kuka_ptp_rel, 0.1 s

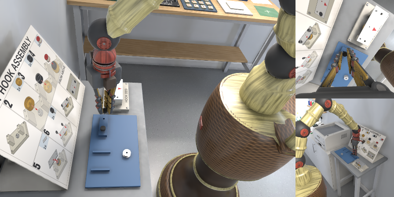R joints -13 23 20 95 0 41 -116, 596 135 74, 0 0 -100, -78 -62 0, 16. Torso joints 243. Camera 478 633 658, -3 -70 -71, -99 -10 13

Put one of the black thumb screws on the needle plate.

PTP_REL {A1 1.72, A2 -1.08, A3 -0.07, A4 0.72, A5 -0.07, A6 0.48, A7 -4.73}
GRIP(12.4)
